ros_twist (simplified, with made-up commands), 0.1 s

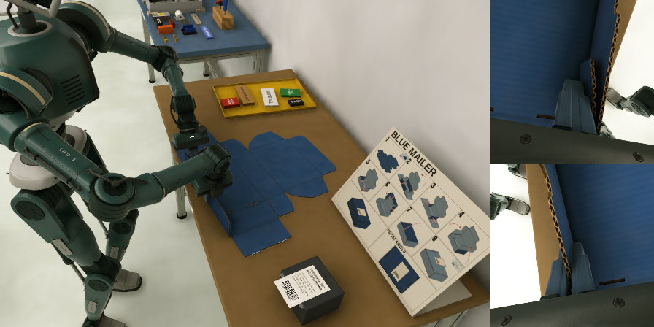R 482 -95 886, -13 22 -97, 85 52 0, 3. L 421 42 889, 21 -37 -91, -87 -50 0, 0. Base. Camera 601 -931 1763, -1 75 -66, 100 6 4

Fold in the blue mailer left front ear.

right_twist: {linear: {x: 0.000, y: 0.000, z: 0.000}, angular: {x: 0.00, y: 0.00, z: 0.00}}
right_gripper: {position: 0.000}
left_twist: {linear: {x: 0.040, y: 0.089, z: 0.138}, angular: {x: 0.00, y: 0.00, z: 0.00}}
left_gripper: {position: 0.001}
cmd_vel: {linear: {x: 0.000, y: 0.000}, angular: {z: 0.00}}
